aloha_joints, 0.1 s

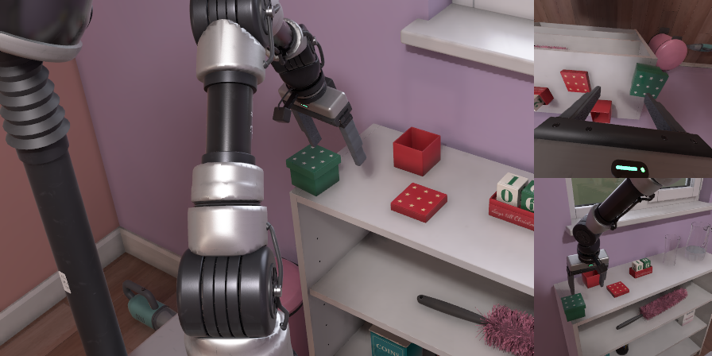R joints -34 39 -5 91 -14 33 45, 587 266 106, 35 -2 -94, 8 100 0, 102. Torso joints 236. Camera -532 -634 1052, 59 57 -57, 64 -76 -11
[-0.588, 0.688, -0.094, 1.594, -0.249, 0.576, 0.791, 0.80, 0.236]

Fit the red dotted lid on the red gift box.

[-0.449, 0.622, -0.059, 1.709, -0.245, 0.505, 0.642, 0.80, 0.236]
